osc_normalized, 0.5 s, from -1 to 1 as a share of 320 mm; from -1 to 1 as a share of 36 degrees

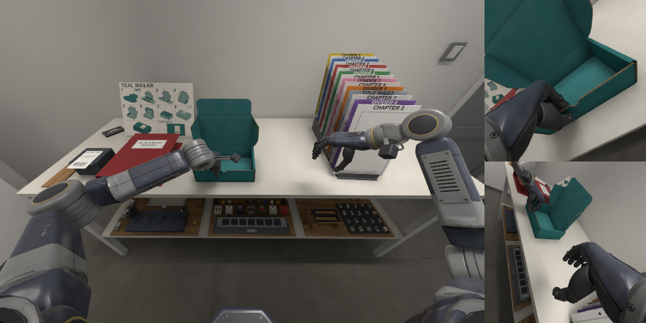R 524 -280 971, 12 13 -98, 68 71 17, 60, tips 15 10 124, 21 85 126, 4 85 125, -13 85 122, -28 87 109. L 588 105 854, 7 0 -100, -100 1 -7, 0, tips 15 -35 125, 22 -50 126, 4 -51 124, -12 -51 122, -28 -50 110. Base. Head 0 41. Camera 118 -1 1328, 75 0 -66, 0 -100 0

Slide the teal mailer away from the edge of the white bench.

[0.000, 0.000, 0.000, 0.000, 0.000, 0.000, -0.25, 0.000, 0.000, 0.000, 0.000, 0.000, 0.000, 0.000, 0.000, 0.000, 0.000, 0.000, 0.000, 0.000, 0.000, 0.000, 0.001, 0.000, -0.002, 0.000, 0.000, 0.000, 0.35, -0.002, 0.045, 0.001, -0.001, -0.056, -0.001, 0.000, -0.051, 0.004, 0.000, -0.050, 0.002, 0.001, -0.054, 0.000, 0.000, 0.000, 0.000, 0.000, 0.000]
